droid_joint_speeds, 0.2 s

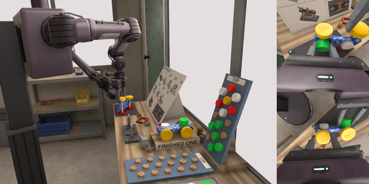R joints 91 -1 -113 79 -68 4 53, 449 56 109, 1 -1 -100, 88 47 0, 50. L joints 72 52 -123 90 7 15 -116, 517 128 49, 36 -73 -57, -90 -44 0, 41. Torso joints 803. Base. Camera -162 -1026 474, 55 80 -26, 82 -58 -5

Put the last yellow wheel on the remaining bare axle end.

[-0.05, -0.01, -0.03, -0.04, 0.04, -0.03, -0.02, 0.63, 0.00, 0.00, 0.00, 0.00, 0.00, 0.00, 0.00, 0.72, 0.000, 0.000, 0.000, 0.00]
